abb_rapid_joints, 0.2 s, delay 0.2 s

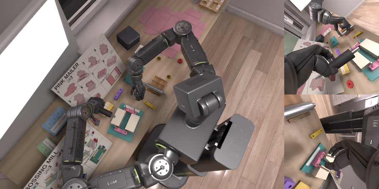R joints 90 48 -100 118 123 -64 -131, 364 -62 133, 21 55 -81, -98 6 -21, 28, tips 13 19 105, 20 59 105, 5 60 105, -8 33 56, -18 33 50. L joints 101 54 -99 111 114 -55 -32, 458 116 202, 0 0 -100, -13 99 0, 23, tips 12 -20 104, 19 -55 105, 4 -56 105, -9 -36 47, -18 -35 43. Torso joints 676. Base. Camera 121 287 1178, 19 -33 -92, -84 -54 2
T_ROB_R: MoveAbsJ [89.9,47.5,-99.9,118.5,122.5,-64.4,-131.4], vmax, fine, tool0;
T_ROB_R: g_MoveTo 27.5;
T_ROB_R: Set_thumb [12.9,19.4,104.8];
T_ROB_R: Set_index [19.8,59.4,105.5];
T_ROB_R: Set_middle [5.5,59.6,105.2];
T_ROB_R: Set_ring [-8.1,33.5,56.0];
T_ROB_R: Set_little [-18.2,33.1,50.2];
T_ROB_L: MoveAbsJ [100.8,53.9,-98.9,111.3,114.5,-55.0,-32.0], vmax, fine, tool0;
T_ROB_L: g_MoveTo 23.1;
T_ROB_L: Set_thumb [11.5,-19.9,104.3];
T_ROB_L: Set_index [19.1,-55.4,105.5];
T_ROB_L: Set_middle [4.3,-55.7,105.3];
T_ROB_L: Set_ring [-8.7,-36.0,47.0];
T_ROB_L: Set_little [-18.4,-34.9,42.6];
Set_torso [676.2];
Set_base [0.0,0.0,0.0];

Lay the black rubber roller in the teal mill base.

T_ROB_R: MoveAbsJ [88.1,41.1,-100.4,117.0,118.6,-66.7,-139.5], vmax, fine, tool0;
T_ROB_R: Set_thumb [13.0,19.2,104.8];
T_ROB_R: Set_index [20.0,59.8,104.7];
T_ROB_R: Set_middle [5.5,59.3,105.4];
T_ROB_R: Set_ring [-8.1,33.5,56.2];
T_ROB_R: Set_little [-18.1,33.2,50.2];
T_ROB_L: MoveAbsJ [100.1,53.9,-98.7,111.4,114.8,-55.0,-33.8], vmax, fine, tool0;
T_ROB_L: g_MoveTo 8.6;
T_ROB_L: Set_thumb [14.0,-46.9,94.3];
T_ROB_L: Set_index [17.9,-41.0,101.4];
T_ROB_L: Set_middle [4.2,-43.2,100.2];
T_ROB_L: Set_ring [-9.0,-35.4,46.7];
T_ROB_L: Set_little [-18.0,-34.9,42.5];
Set_torso [679.5];
Set_base [0.1,0.1,0.0];
